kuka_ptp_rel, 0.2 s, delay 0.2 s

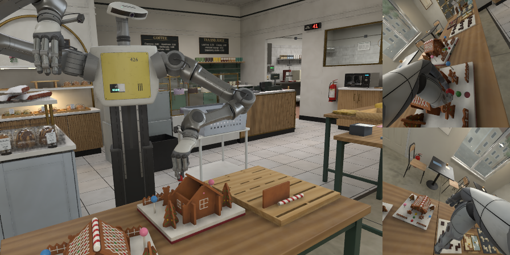R joints 86 70 -55 106 -104 87 -125, 603 -200 1323, 0 0 -100, 100 0 0, 104, tips 9 -10 133, 25 112 135, 7 113 135, -11 113 131. L joints 23 59 -66 129 14 -50 48, 473 171 913, 4 -3 -100, -79 61 -5, 4, tips 16 -36 134, 17 -64 135, 7 -48 70, -11 -46 62. Torso joints 861. Base. Camera 1492 -14 1298, -96 22 -19, 23 97 -4

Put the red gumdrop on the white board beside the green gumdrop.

L: PTP_REL {A1 -0.97, A2 -1.48, A3 -0.23, A4 -2.25, A5 -1.30, A6 1.15, A7 -0.33}
L: GRIP(0.0)
